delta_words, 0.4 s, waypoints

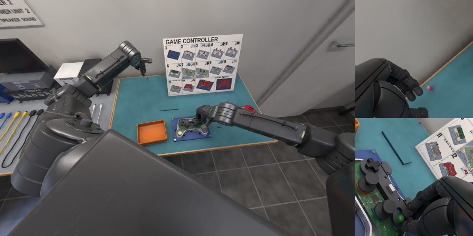R 118 517 304, 4 100 2, -46 0 89, 2, tips 13 32 105, 20 45 105, 6 48 105, -8 34 54, -18 33 49. L -202 463 595, 0 100 0, 12 0 -99, 17, tips 13 -24 104, 20 -54 105, 5 -54 105, -8 -34 56, -18 -33 50. Base. Head 29 59. Camera 566, 0 86 52, 100 0 0

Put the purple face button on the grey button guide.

R right 0 close 1t500502500i499499500m500498499r500500500l500500499 L left 1 down 8 away 13 open 1t500500500i500500500m500501500r500500500l500500500 B500500500
